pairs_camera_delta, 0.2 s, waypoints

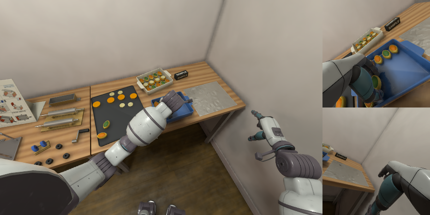R 480 94 656, 9 6 99, 14 -99 4, 86, tips 21 -14 152, 22 130 153, 9 54 93. L 40 35 827, 4 67 74, 36 68 -64, 48, tips 22 -22 153, 34 -88 154, 9 -92 155. Base. Head 9 53. Camera 1518, 0 -60 -80

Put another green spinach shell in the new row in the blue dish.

R: position x=+1 y=-1 z=+0 grip=+1 thumb thumb_x=+0 thumb_y=+0 thumb_z=+0 index index_x=+0 index_y=+0 index_z=+0 middle middle_x=+0 middle_y=+0 middle_z=+0 | L: position x=+0 y=+1 z=+1 rotation rx=+0.1 ry=+0.1 rz=-0.1 grip=-14 thumb thumb_x=+0 thumb_y=-3 thumb_z=+0 index index_x=+0 index_y=+2 index_z=+0 middle middle_x=+0 middle_y=+2 middle_z=-1 | base forward=+0 left=+0 turn_left=+0.0 | head pan=-0.7 tilt=-0.1
